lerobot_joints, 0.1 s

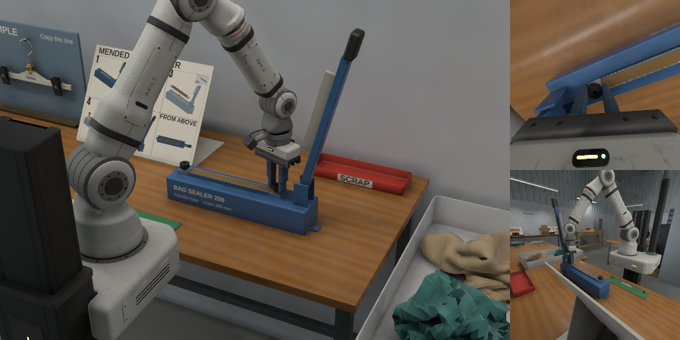R joints 27 30 119 -1 32 -7, 463 -211 902, -1 0 -100, 34 94 -1, 25. Torso joints 521. Base. Camera -928 -828 1803, 78 38 -49, 43 -90 -1
{"j1.pos": 27.4, "j2.pos": 29.8, "j3.pos": 118.5, "j4.pos": -0.8, "j5.pos": 32.5, "j6.pos": -7.2, "grip.pos": 22, "t1.pos": 521.4, "forward.pos": 0.0, "left.pos": 0.0, "turn_left.pos": 0.0}

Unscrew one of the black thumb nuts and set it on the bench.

{"j1.pos": 27.5, "j2.pos": 29.7, "j3.pos": 118.6, "j4.pos": -0.6, "j5.pos": 32.2, "j6.pos": -39.9, "grip.pos": 13, "t1.pos": 521.4, "forward.pos": 0.0, "left.pos": -0.1, "turn_left.pos": 0.0}
